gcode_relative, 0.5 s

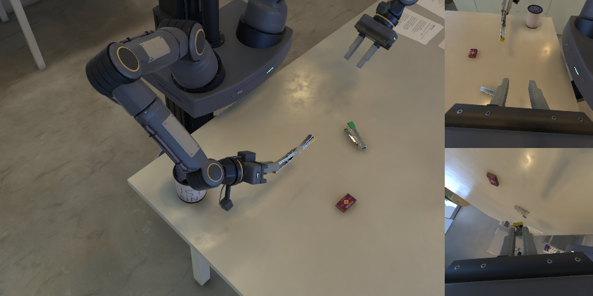R 448 -244 905, 23 85 -47, -88 -2 -48, 12. L 401 164 986, -6 -76 -65, -100 8 0, 36. Base. Camera 864 -846 1923, -43 43 -79, 71 70 0

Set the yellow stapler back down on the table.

T1 G91 G1 X63.1 Y65.0 Z-84.1 A3.1 B23.1 C0.6 S0.5
T2 G91 G1 X0.2 Y0.4 Z-0.1
